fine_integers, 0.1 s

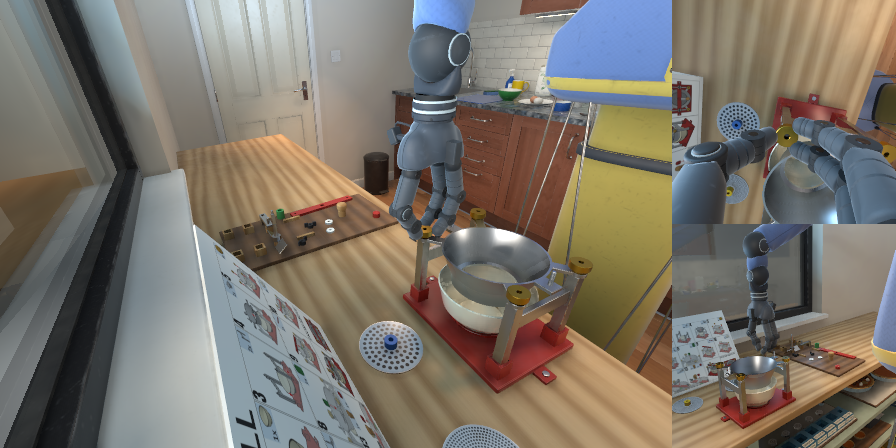R 664 -66 176, 0 0 -100, -100 -1 0, 15, tips 0 -19 176, 15 19 178, -15 18 177. Base. Camera 1030 261 455, -44 -75 -49, -84 54 -6
66361,-6556,17609,22273,-22098,9,1528,0,-1909,17612,1517,1912,17754,-1517,1826,17690,0,0,0

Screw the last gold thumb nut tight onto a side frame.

66303,-6680,17645,19297,-24718,-24,74,0,-1711,17512,1517,1710,17753,-1517,1722,17638,-1,-1,2
